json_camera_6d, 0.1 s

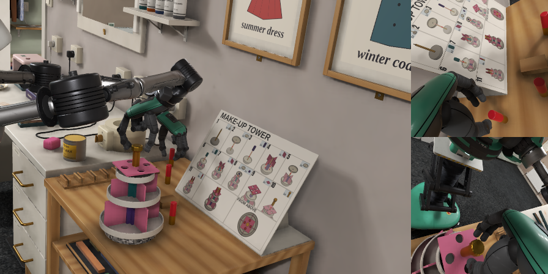R -171 21 1264, -11 94 33, -97 -18 17, 37, tips 15 21 124, 24 73 125, 6 74 125, -10 40 62, -21 39 56. L -114 57 1629, -12 94 32, -90 -23 37, 29, tips 15 -25 125, 24 -69 125, 6 -69 125, -10 -40 66, -22 -39 60. Base. Camera 1432, 11 -94 -32
{"right": {"position": [-0.171, 0.021, 1.264], "rotation": [-0.221, 0.296, -0.929, -0.969, -0.176, 0.174], "gripper": 0.037, "thumb": [0.015, 0.021, 0.124], "index": [0.024, 0.073, 0.125], "middle": [0.006, 0.074, 0.125], "ring": [-0.010, 0.040, 0.062], "little": [-0.021, 0.039, 0.056]}, "left": {"position": [-0.114, 0.057, 1.629], "rotation": [-0.420, 0.244, -0.874, -0.900, -0.234, 0.367], "gripper": 0.029, "thumb": [0.015, -0.025, 0.125], "index": [0.024, -0.069, 0.125], "middle": [0.006, -0.069, 0.125], "ring": [-0.010, -0.040, 0.066], "little": [-0.022, -0.039, 0.060]}, "base": [0.000, 0.000, 0.000]}

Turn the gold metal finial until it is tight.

{"right": {"position": [-0.172, 0.020, 1.264], "rotation": [0.185, 0.334, -0.924, -0.977, -0.038, -0.209], "gripper": 0.036, "thumb": [0.015, 0.021, 0.125], "index": [0.023, 0.073, 0.126], "middle": [0.006, 0.073, 0.125], "ring": [-0.010, 0.040, 0.064], "little": [-0.021, 0.039, 0.058]}, "left": {"position": [-0.114, 0.056, 1.629], "rotation": [-0.420, 0.244, -0.874, -0.900, -0.234, 0.367], "gripper": 0.030, "thumb": [0.015, -0.024, 0.125], "index": [0.024, -0.069, 0.125], "middle": [0.006, -0.069, 0.125], "ring": [-0.010, -0.040, 0.066], "little": [-0.021, -0.039, 0.060]}, "base": [0.000, 0.000, 0.001]}
